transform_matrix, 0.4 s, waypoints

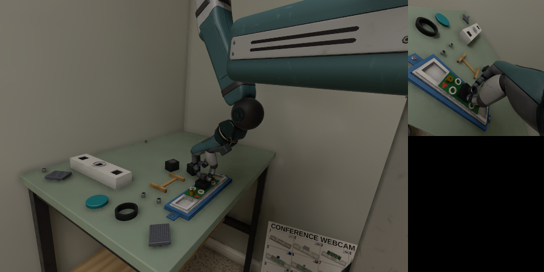R 349 61 860, 7 -13 -99, 93 37 2, 8, tips 14 29 124, 15 62 125, 6 43 71. Base. Camera -108 387 1133, 79 -55 -26, -55 -83 8
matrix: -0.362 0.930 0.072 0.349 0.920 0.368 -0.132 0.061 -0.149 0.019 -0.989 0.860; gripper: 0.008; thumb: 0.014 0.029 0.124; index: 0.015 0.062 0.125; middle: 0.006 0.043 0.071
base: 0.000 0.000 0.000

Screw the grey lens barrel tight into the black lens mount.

matrix: 0.347 0.925 0.157 0.349 0.849 -0.381 0.367 0.058 0.399 0.006 -0.917 0.859; gripper: 0.000; thumb: 0.016 0.037 0.124; index: 0.016 0.058 0.124; middle: 0.006 0.043 0.066
